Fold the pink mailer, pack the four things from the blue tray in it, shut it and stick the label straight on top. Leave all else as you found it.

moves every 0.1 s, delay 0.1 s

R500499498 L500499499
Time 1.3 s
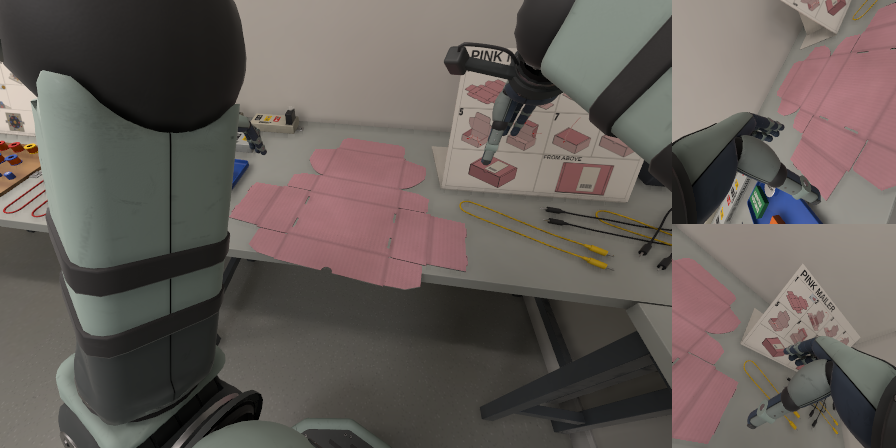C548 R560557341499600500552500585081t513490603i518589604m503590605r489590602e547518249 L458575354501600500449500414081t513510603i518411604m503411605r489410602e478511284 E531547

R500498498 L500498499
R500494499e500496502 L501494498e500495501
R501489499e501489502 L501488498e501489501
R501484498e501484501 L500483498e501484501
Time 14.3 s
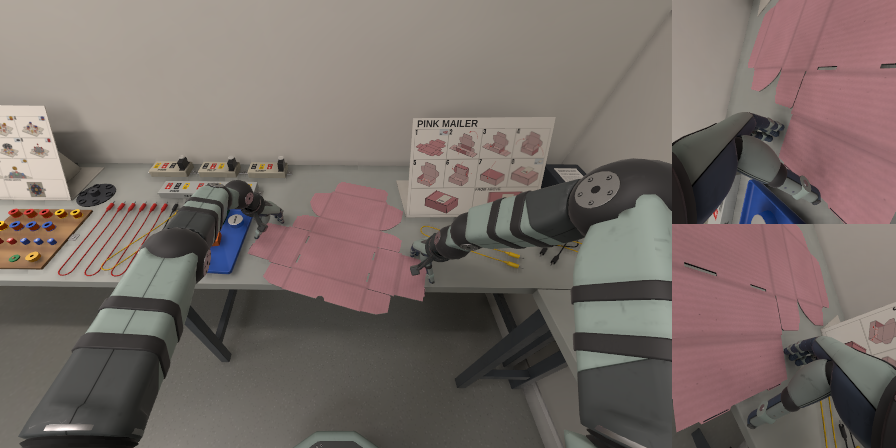C548 R559658355517598488477516596081t513490603i518589604m503590605r489590602e574550298 L449659390480598496442485420081t513510603i518411604m503410605r489410602e443584307 E500547

R493501498500515500500 L497500485500498500500
R494501498500512500500 L497500483499496500500
L498500477499494501500
R502500499500498500500 L497500471500493501500m501502501
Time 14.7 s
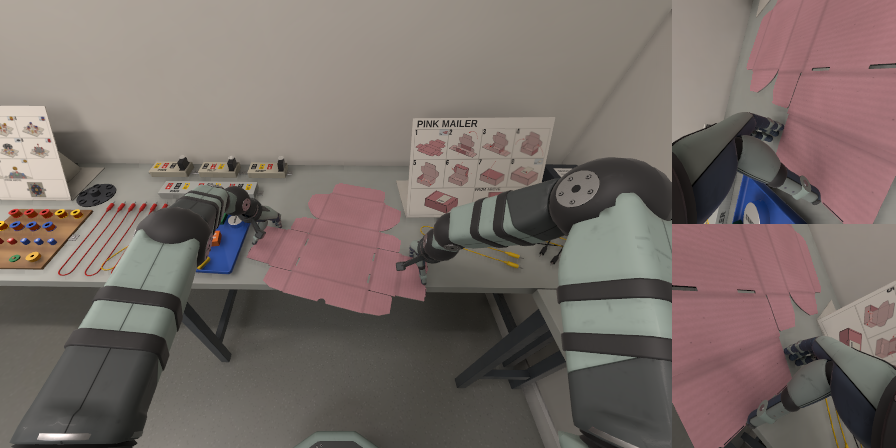C548 R556659354514598485497515599081t513490603i518589604m503590605r489590602e570551300 L448659384480598496444485419081t513510603i518411604m503409605r489410602e447573307 E500547

R504500499500494500500m501499501 L497500466500492500500
R505500500499492500500 L497500465499491500500m501503501
R504500500499491500500 L498500468499491501500
R504501501500491500500 L499500474499493501500
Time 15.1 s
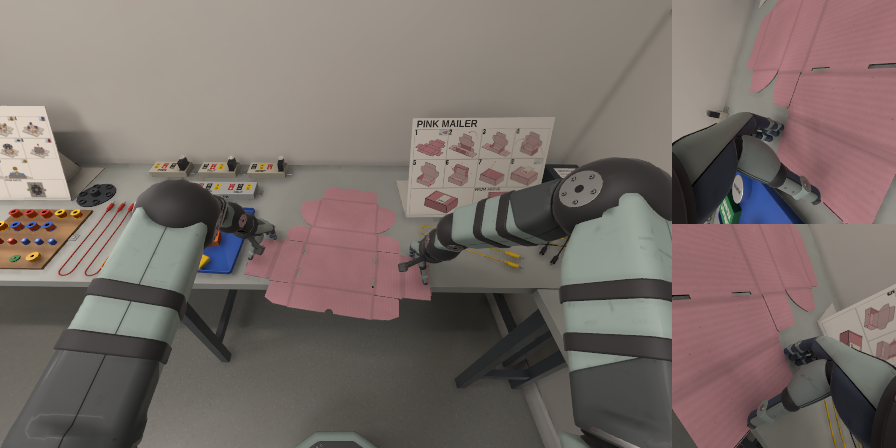C548 R557659355515598486490515598081t513490603i518589604m503590605r489590602e571550299 L447659371481598494454485412081t513510603i518411604m504410605r489410602e455560305 E500547

R504501501500491500500 L499500481499495500500
R503501500499493500500 L499500489
R502501500499495499500 L499500495499499500500m500501500
Rm500502500
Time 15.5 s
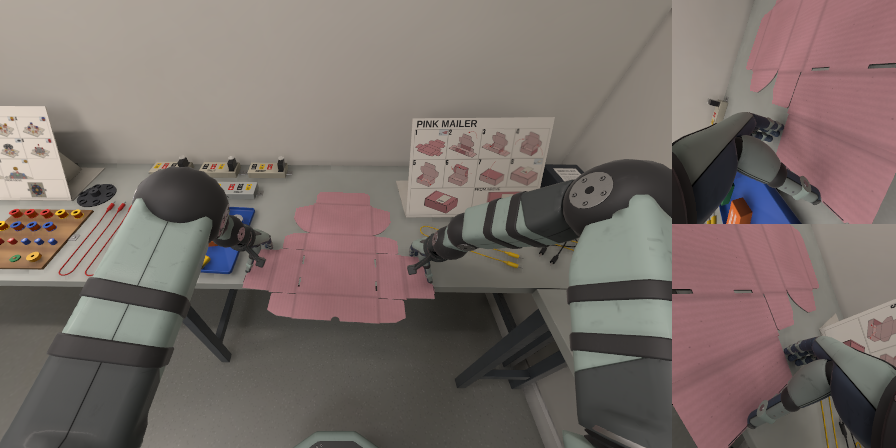C548 R559659356517598489478515596081t513490603i518589604m504588606r489590602e573551299 L446659363481598492461485409081t513510603i518411604m504411606r489410602e459555303 E500547

R500501500499499500500m500503499
hold
Rm500504499 Lm499501500
Rm500504500 Lm499500500
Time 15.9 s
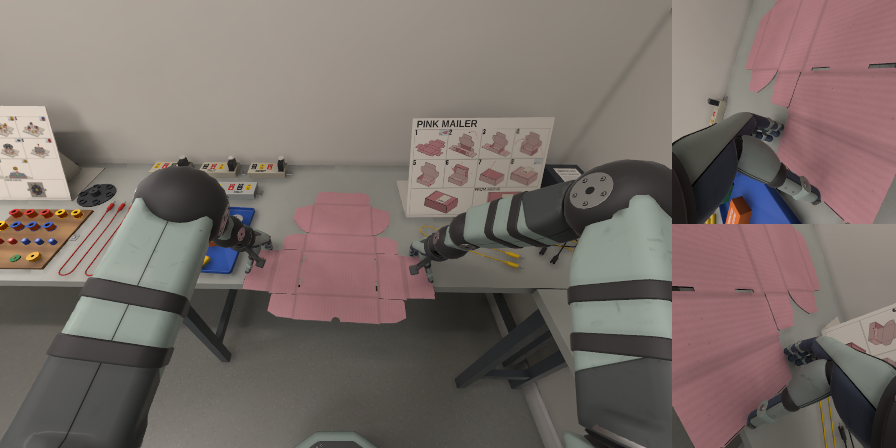C548 R559659356517598489476515596081t513490603i518589604m504588605r489590602e573551299 L446659363481598491461484409081t513510603i518411604m504411605r489410602e459555303 E500547

R500494502499501501500m500504500 L502495499501502501500
R500481509498504505500m500504500 L508483499504506501500
R500473514496508508500m500501500 L514478494506510502500e503480492
R499478511495510511500m500498500 L518485485508513503500m500499500e498479492
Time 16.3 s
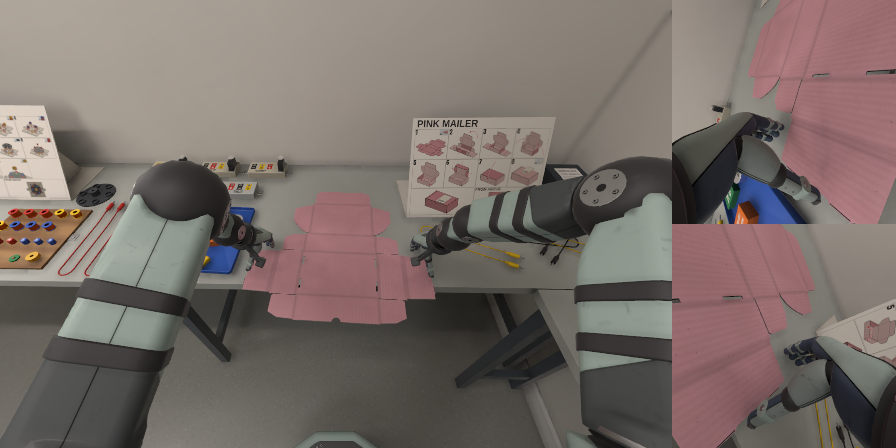C548 R559654358512598486479516596081t513489603i518589604m503592605r489590602e574549297 L449654362480598496456487411081t513510603i518411604m503411605r489410602e461552301 E500547

R498486508495511512500 L520495479510515503500e496485494
R498490508495512512500 L521499477510516503500e494488495
R498491509494513512500 L520499477510516503500e495492497
R497490509494512513500 L520499478510516503500e500495498
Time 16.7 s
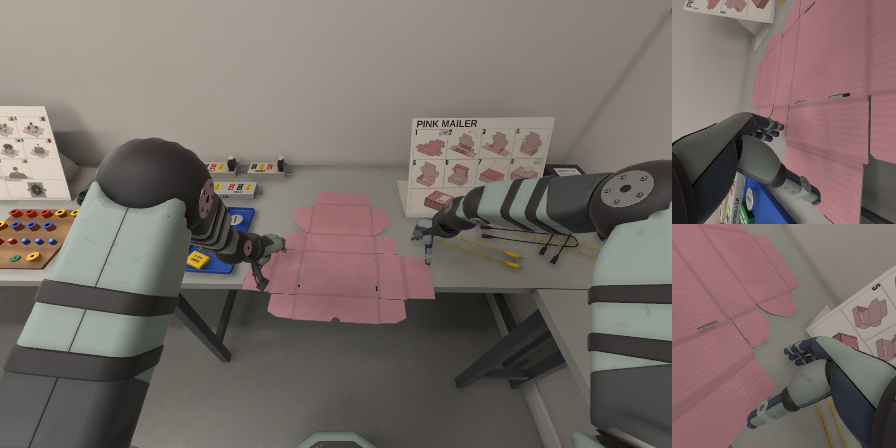C548 R558648363491597478492522597081t513490603i518589604m503590605r489590602e578549296 L457652354476596515437497422081t513510603i518411604m503410605r489410602e459544298 E500547

R498490508495512513500 L520499477510516503500e496497499
R498491507495512513500 L521499477509516503500e495499500
R497491507495512512500 L520499478509515503500
R497491507495512512500 L519499478510515503500
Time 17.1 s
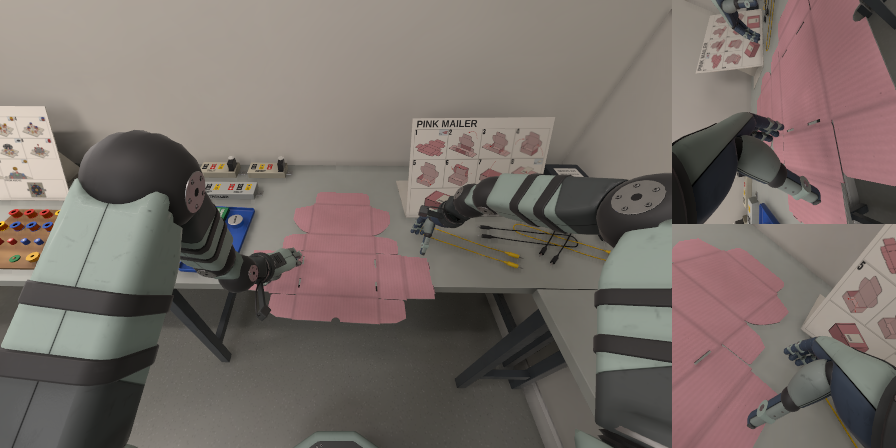C548 R556644366468591473505530595081t513490603i518589604m503590605r489590602e582553296 L467652345478591535420504440081t513510603i518411604m503410605r489410602e458542297 E500547

R498490507495512512500 L519500477510516503500
R498490507494512513500 L519500477509516503500e492509506
R497491507494512513500 L519500478509516503500e486510507
R497491507495512512500 L519499478510516503500e489513508
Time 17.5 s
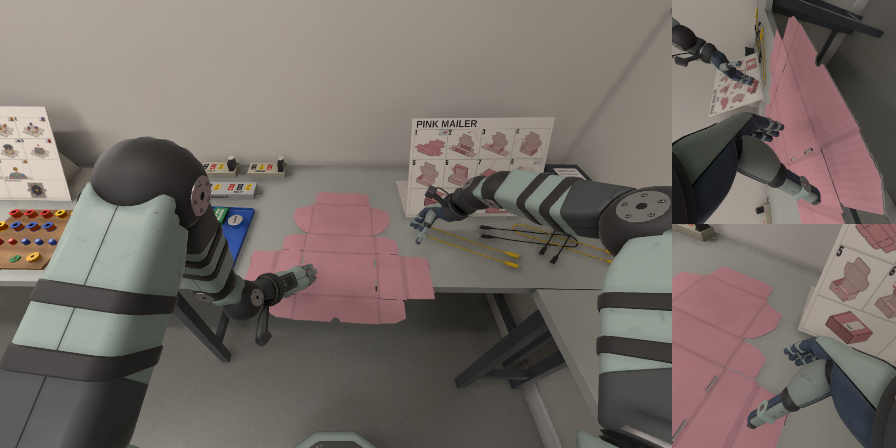C548 R554639370446580474516540590081t513490603i518589604m503590605r489590602e585557296 L476651336484584552408507461081t513510603i518411604m503410605r489410602e458544298 E500547

R497491507495512512500 L518500478510516503500
R497491507495512512500 L519500478510516503500
R497493506495512512500 L519501478510517503500
R497493507495512513500 L518503479510516503500
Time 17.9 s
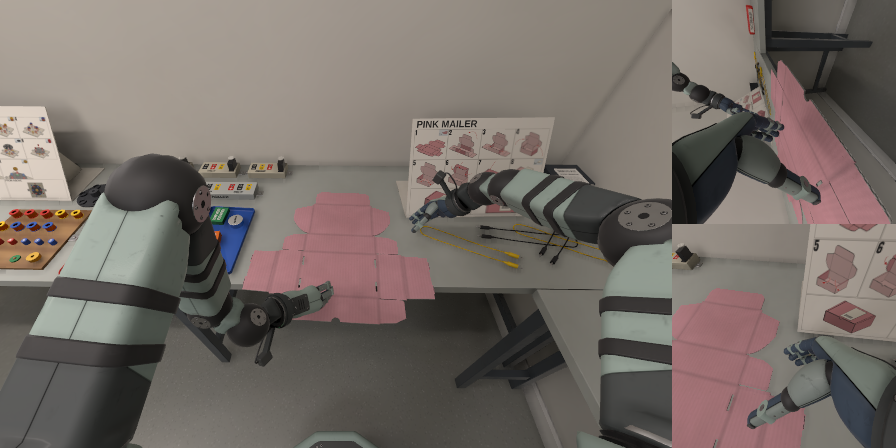C548 R553635374428566479523551583081t513490603i518589604m503590605r489590602e588561296 L485651327495574567401506485081t513510603i518411604m503410605r489410602e455550302 E500547

R497494507495512513500 L514511483509513503500
R498496507494512512500 L508521490505508502500
R498497507494512512500 L503526495
R498498508495512512500 L500524498501501500500
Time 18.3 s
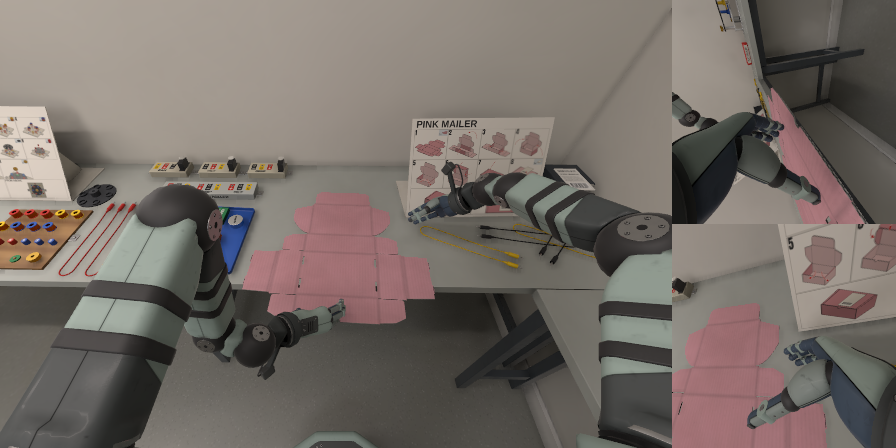C548 R552633378414550489527563573081t513490603i518589604m503590605r489590602e591566296 L491658322503567574400503502081t513510603i518411604m503410605r489410602e453563306 E500547

R498499507495512512500 L499521499
R499501507495512513500 L499520500
R499502508495512512500 L499516501
R499503508495513512500
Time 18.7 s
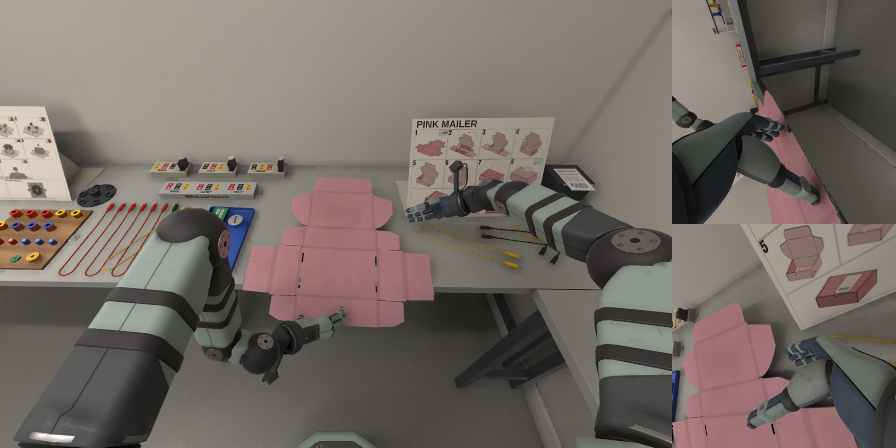C548 R551633382405532502526574562081t513490603i518589604m503590605r489590602e592573295 L491667322504567574400503502081t512511603i518411604m503410605r489410602e452574307 E500547

R499503508495512512500
R499504508494512513500 L499499499t501500500
R498504508494512513500
R499504508495512512500
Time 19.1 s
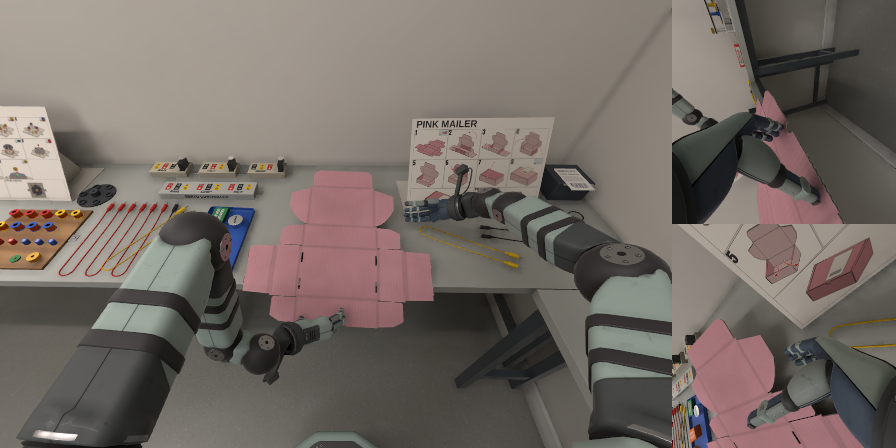C548 R551634387403514518521583551081t513490603i518589604m503590605r489590602e593580295 L491668322504567574400503502081t512511603i518411604m503410605r489410602e452576307 E500547

R499504508495512512500
R498504508495513512500 Lt501500500
R498504508495513512500
R499504508495512512500
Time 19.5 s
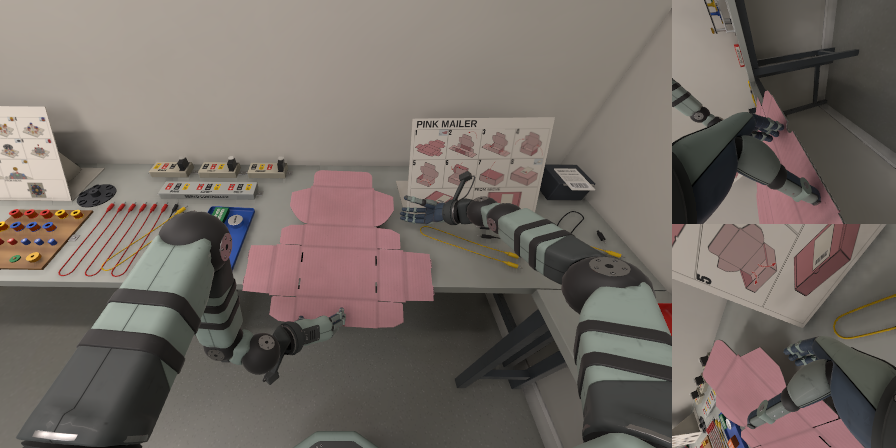C548 R551636392407498536514590541081t513490603i518589604m503590605r489590602e592587295 L491668322504567574400503502081t512511603i518411604m503410605r489410602e452576307 E500547

R498503506495510510500
hold
hold
hold
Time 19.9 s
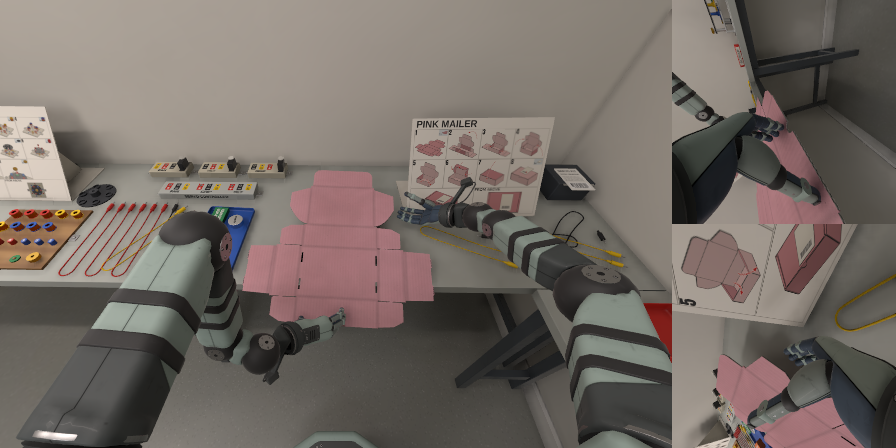C548 R551637395412490546507594534081t513490603i518589604m503590605r489590602e591591295 L491668322504567574400503502081t513511603i518411604m503410605r489410602e452576307 E500547

Lt501499500
R499499499
R493499499
R479500499
R469501499 Lt501499500
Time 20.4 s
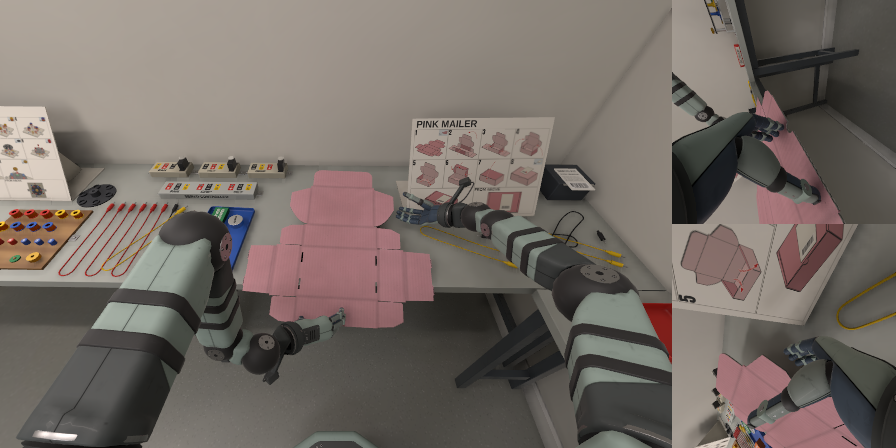C548 R549637395412490546507594534081t513490603i518589604m503590605r489590602e591591295 L491668322504567574400503502081t513510603i518411604m503410605r489410602e452576307 E500547

R465501499 Lt501498500
R466501499
R467501500 Lt501498501
R473503499 L500497498t501498501
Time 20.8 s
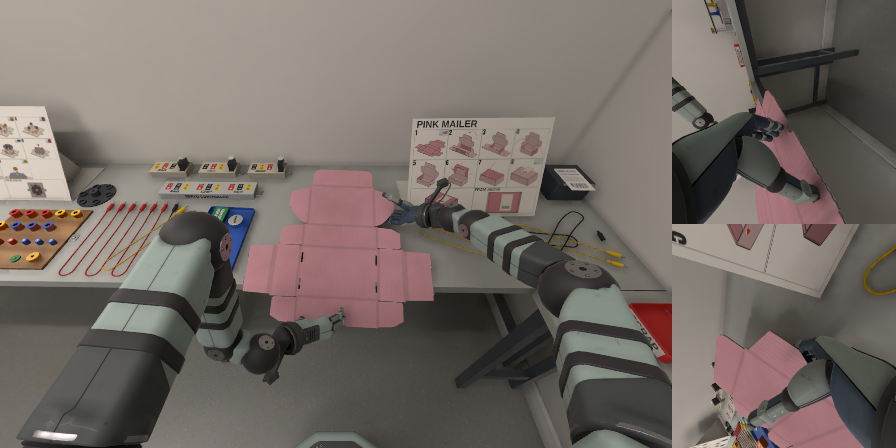C548 R534638395412490546507594534081t513490603i518589604m503590605r489590602e587592297 L491668322504567574400503502081t513509603i518411604m503410605r489410602e452576307 E500547

R485507498 L499491497t500500501
R494510497 L499486496t499501500
R499511498 L499483496t499502500
R499509497 L499481502
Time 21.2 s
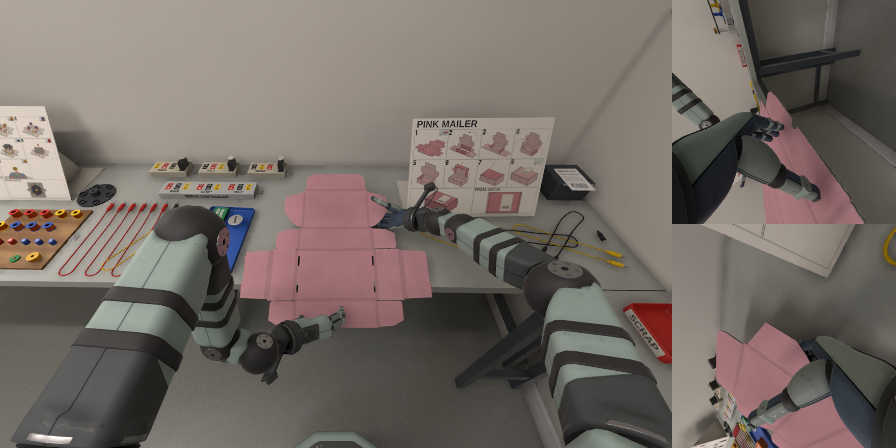C548 R528642395412490546507594534081t513490603i518589604m503590605r489590602e583594298 L491664321504567574400503502081t513509604i518411604m503410605r489410602e452573307 E500547

L500480515
L501482529
R499499499 L502488541500501500500
L502493548
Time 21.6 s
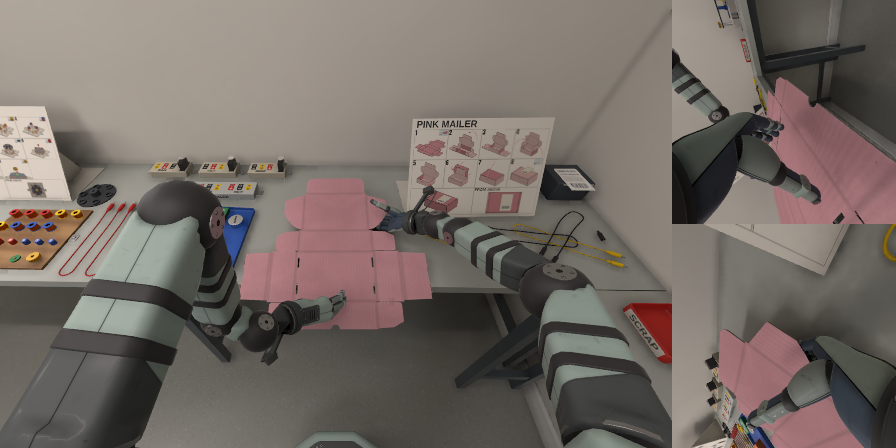C548 R528644395412490546507594534081t513490603i518589604m503590605r489590602e582596298 L491656331504567574400503502081t513510603i518411604m503410605r489410602e455561305 E500547

L502496549
L502500540
L501510520
R500498498 L500517505
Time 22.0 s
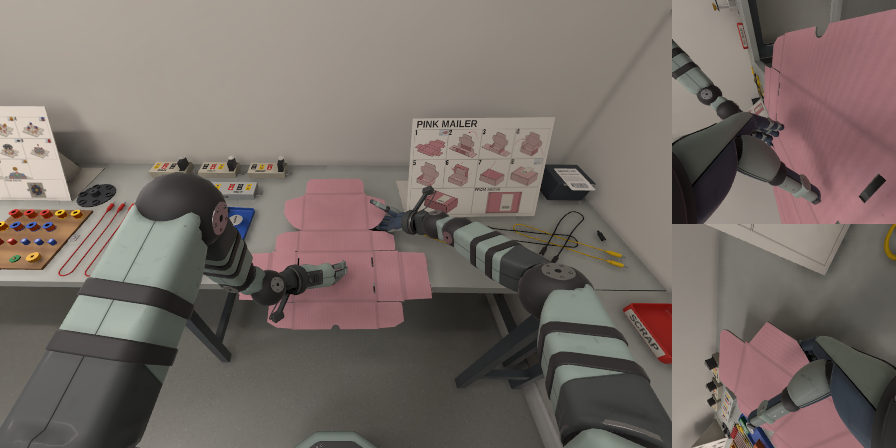C548 R528644395412490546507594534081t513490603i518589604m503590605r489590602e582596298 L492656350504567574400503503081t513510603i518411604m503410605r489410602e457558303 E500547

Ri500499500 L499518500
Ri500498500 L499514498
Ri500496501 L499510499t502500500
Ri500495502 Lt505500501
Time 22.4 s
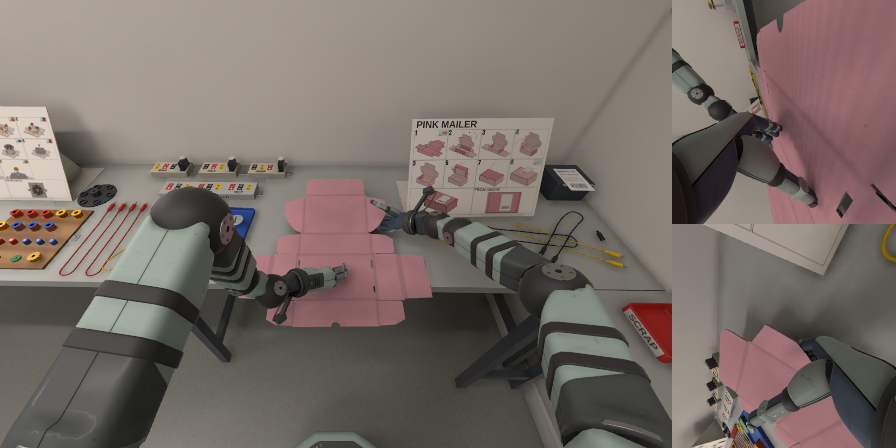C548 R528644395412490546507594534081t513490603i518588604m503590605r489590602e582596299 L493662351505567575400504503081t508511603i514410604m503410605r489410602e457564306 E500547

Ri500494502 Li505501501
Ri500494502 Lt507500501
Ri500494501 Lt508499501i506501501
Ri500494501 Lt509499501i507501501
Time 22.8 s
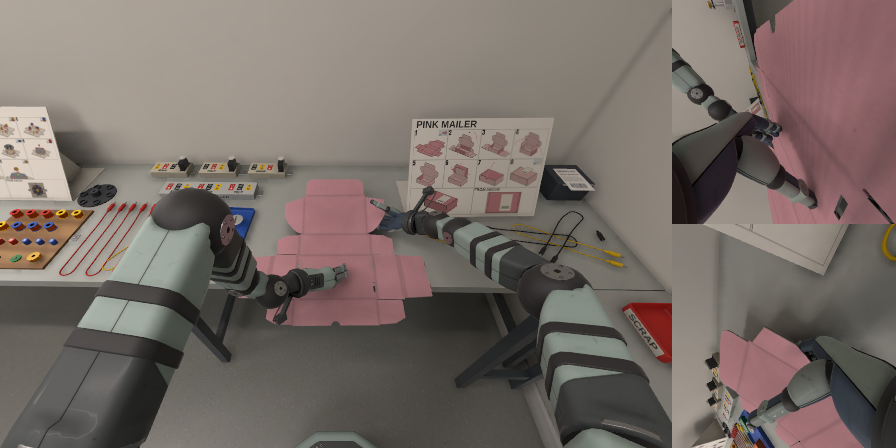C548 R528644395412490546507594534081t513490603i517584605m503590605r489590602e582596299 L493662351505567575400504503081t508511602i514411604m503410605r489410602e457565306 E500547

Lt510499501i506501501
Ri500494501 Lt510498501
Ri500494502 Lt511498501i506501501
R495491500500498500500i500493502 Li507501501
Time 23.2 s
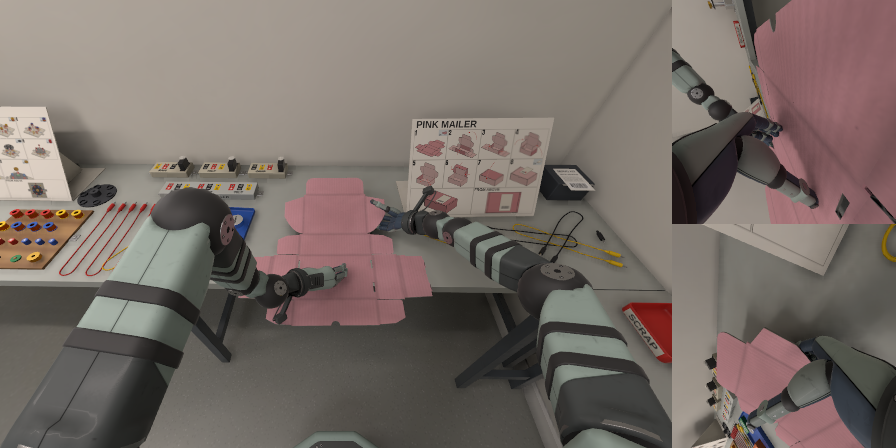C548 R528644395412490546507594534081t513489603i517581606m503590605r489590602e582596299 L493661352505566575400504503081t509512603i515411604m503410605r489410602e457564306 E500547

R488479501500494500500i500495501 Lt511497501
R487473497504492499500i500497500 Lt511497502i507501501
R494475491510492498500 Lt511496502i508500501
R500479486514492498500i500499500 Lt511495502
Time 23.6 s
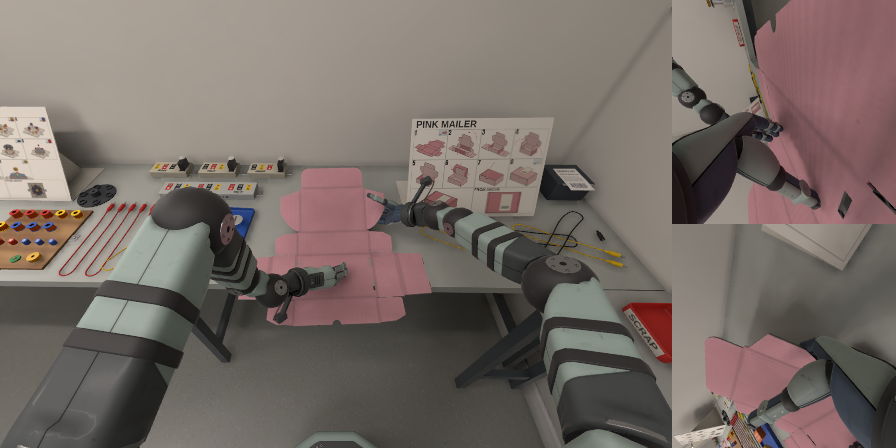C548 R525636394408489538505592539081t513489603i517578607m503590605r489591602e582592300 L493661352504566575400504502081t511513602i515412604m503410605r489410602e457564306 E500547

R501483484515491498500 Lt512495502i509500500
R500486483515491498500e515503492 Lt512495502
R500487482516491498500i500499500 Lt512494502i509501501
R500487479516491498500r500498501 Li509501501
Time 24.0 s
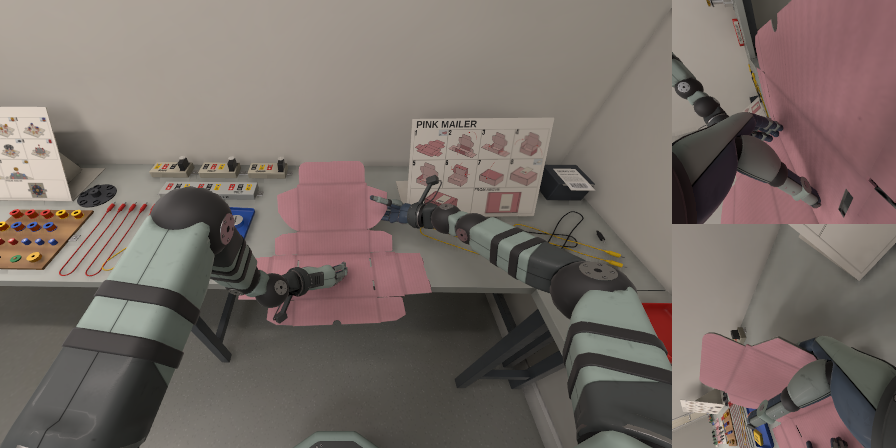C548 R525629387404485523501580559081t513489603i517579606m503590605r489591602e590591296 L492661352504566575400504502081t512512603i516411604m503410605r489410602e457564306 E500547

R500487477516491499500i500499500 Li509501501
R499487475516490499500 Lt512493502i509501500
R499489473515490497500
R499490471515491496500
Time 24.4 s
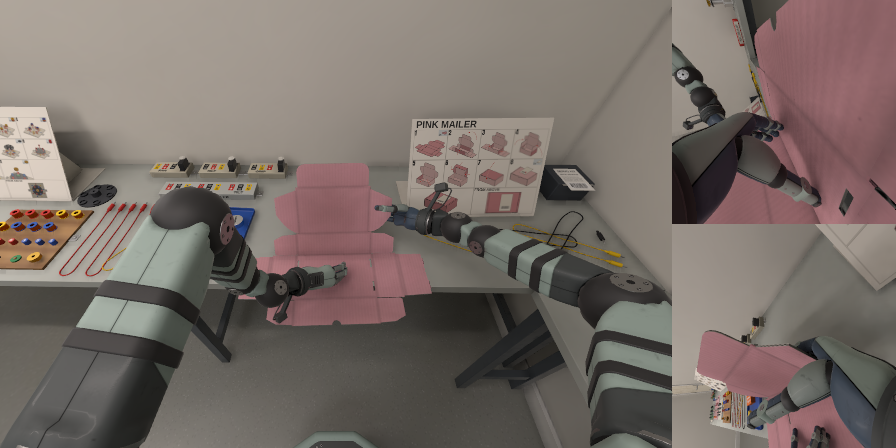C548 R526624376401484505493563577081t513489603i518579606m503590605r489590602e598590291 L492661352504566575400504502081t513512603i517410604m503410605r489410602e457564306 E500547

R499492469515491496500r501498500 Li509502501
R499495468515492494500i500506499 Lt511493502
R499499468514493493500i500509498 Li508503501
R498502468515495491500i500509498r500498501 Lt511493502
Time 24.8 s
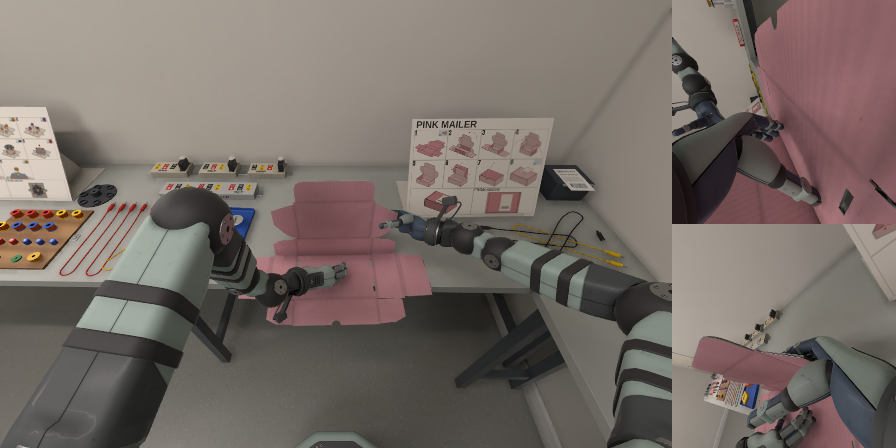C548 R526621362401493490487544589081t513489603i518582606m503590605r490590602e605587285 L492661352504566575400504502081t513511603i518410604m503410605r489410602e457564306 E500547

R497506468515496490500
R497508470514498490500 L499509496t511492502
R497510471514499490500i500501500 Li508504501
R497513471515498490500
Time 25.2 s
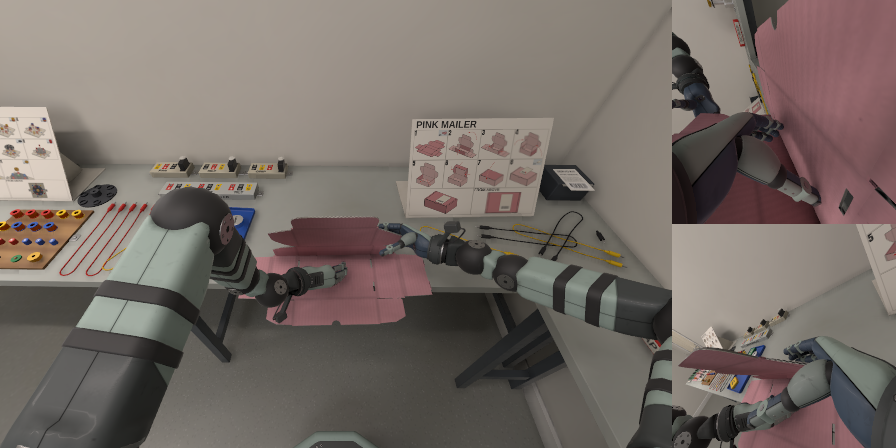C548 R525625348402510486489525596081t513489603i518589604m503590605r490590602e611584279 L492661352504566575400504502081t512511603i518410604m503410605r489410602e457564306 E500547

R497515472515498490500 Lt512492502i507505501
R497517473514499490500 Li507506502
R497518474513499491500r499497501 Lt512491503i507508503
R498515481509499493500 Li506509503
